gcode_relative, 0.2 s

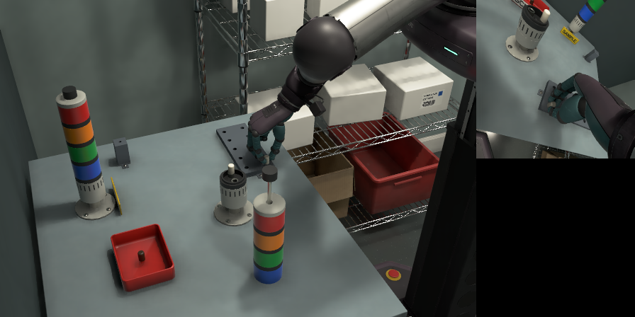R 370 -200 33, -1 0 -100, 99 -13 -1, 6, tips 15 35 125, 24 56 126, 7 54 126, -10 40 66, -21 39 59. Base. Camera 803 772 833, -28 -75 -60, -93 36 -2

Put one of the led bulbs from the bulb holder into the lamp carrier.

G91 G1 X0.1 Y0.6 Z0.8 A0.0 B0.0 C0.0 S0.0
M100 (thumb) 0.3 1.3 -0.3
M100 (index) -0.6 -0.9 -0.3
M100 (middle) -0.9 -0.7 -0.9
M100 (ring) 0.0 0.0 -1.0
M100 (little) 1.0 -0.8 -1.4
